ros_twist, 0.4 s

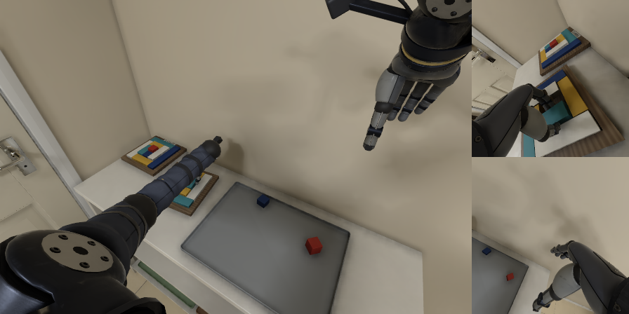R 506 55 1302, 0 0 -100, 100 0 0, 96, tips 15 -12 123, 21 106 124, 4 106 125, -13 107 122, -28 104 102. L 519 583 844, -1 2 -100, 27 -96 -2, 31, tips 15 -23 124, 24 -68 125, 6 -69 125, -10 -43 56, -22 -42 51. Base. Camera 118 52 1492, 62 47 -63, 60 -80 0

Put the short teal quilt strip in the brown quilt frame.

right_twist: {linear: {x: 0.000, y: 0.000, z: 0.000}, angular: {x: 0.00, y: 0.00, z: 0.00}}
right_gripper: {position: 0.096}
right_thumb: {thumb_x: 0.000, thumb_y: 0.000, thumb_z: 0.000}
right_index: {index_x: 0.000, index_y: 0.000, index_z: 0.000}
right_middle: {middle_x: 0.000, middle_y: 0.000, middle_z: 0.000}
right_ring: {ring_x: 0.000, ring_y: 0.000, ring_z: 0.000}
right_little: {little_x: 0.000, little_y: 0.000, little_z: 0.000}
left_twist: {linear: {x: 0.003, y: -0.008, z: -0.003}, angular: {x: 0.00, y: 0.00, z: 0.00}}
left_gripper: {position: 0.031}
left_thumb: {thumb_x: -0.004, thumb_y: 0.033, thumb_z: 0.006}
left_index: {index_x: 0.001, index_y: -0.019, index_z: 0.003}
left_middle: {middle_x: -0.001, middle_y: -0.012, middle_z: 0.003}
left_ring: {ring_x: 0.000, ring_y: 0.000, ring_z: 0.000}
left_little: {little_x: 0.000, little_y: 0.000, little_z: 0.000}
cmd_vel: {linear: {x: 0.000, y: 0.000}, angular: {z: 0.000}}
